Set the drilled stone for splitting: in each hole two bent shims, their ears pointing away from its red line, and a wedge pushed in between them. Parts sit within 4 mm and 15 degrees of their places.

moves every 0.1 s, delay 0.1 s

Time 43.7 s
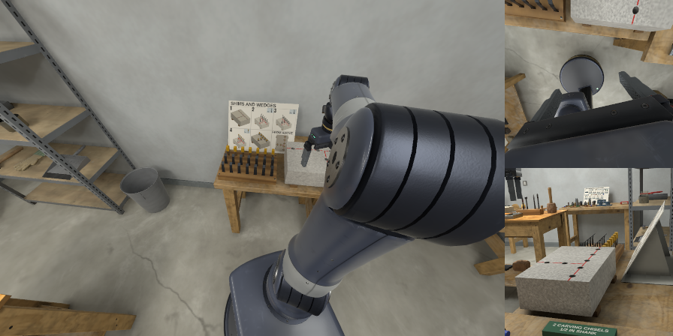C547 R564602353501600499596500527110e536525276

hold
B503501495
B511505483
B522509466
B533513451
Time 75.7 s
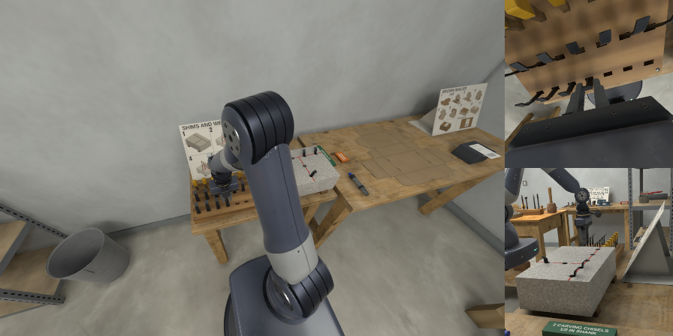C547 R478664354500600500596500526015e508539311

R500495499
R500478499
R503460501500501500500
R514451505500507500500
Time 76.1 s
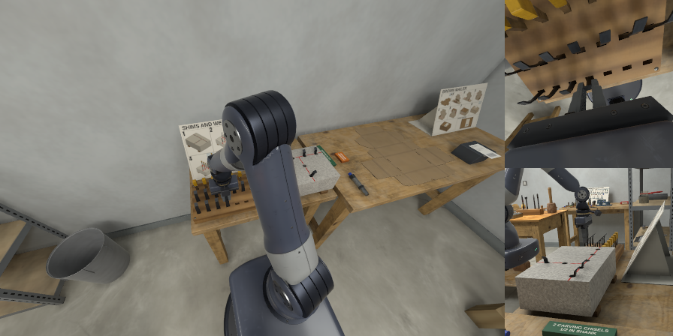C548 R478660354500600500596500526013e510537308

R527452511499513500500
R539460517499519500500
R547469521500523500500
R552475523500525499500
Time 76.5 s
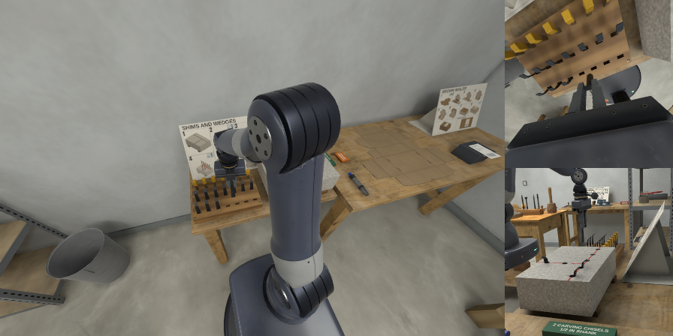C547 R488640359500600500600500508013e520531299

R554480523500525499500
R556484524500525499500
R555487524500525500500
R556489525500526500500
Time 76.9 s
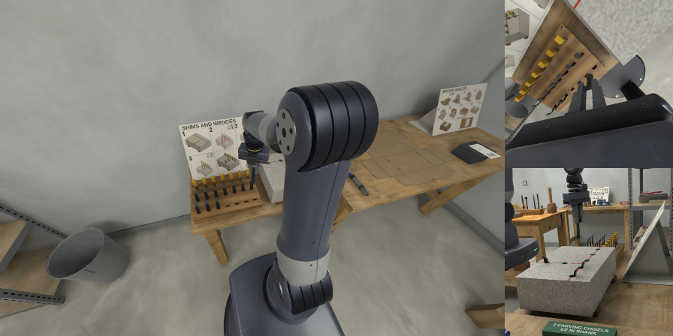C547 R511631369500600500596500471013e528529298

R555491525500525499500
R556492526500525499500
R557494526500525499500
R557495525501525499500
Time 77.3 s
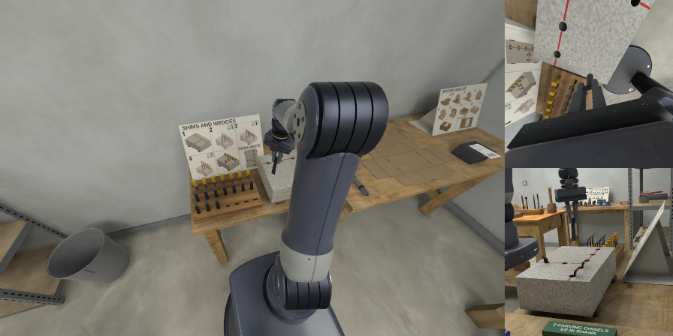C547 R535627380499600499578500437013e535531304

R557496525501525499500
R556498524500525500500
R555500524500524500500
R545501520500520499500
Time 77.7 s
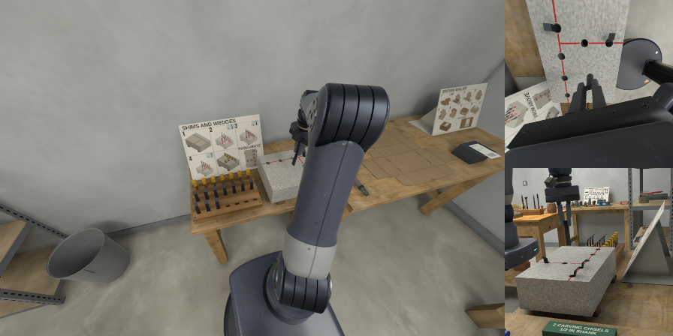C547 R560625391499600500549500413013e544536314

R533501515500515499500
R517501508501508500500
hold
hold
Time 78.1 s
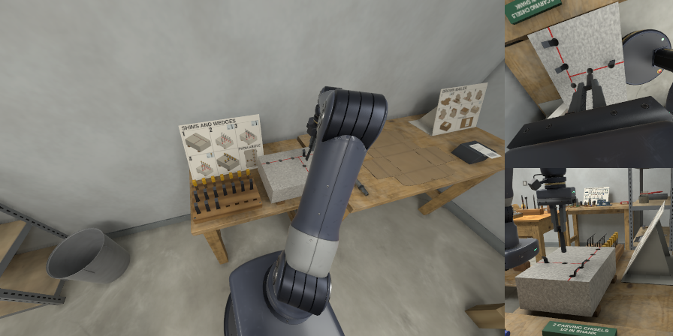C548 R575626398500600500527500404013e550541321

hold
R500500499
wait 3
R499499498
hold
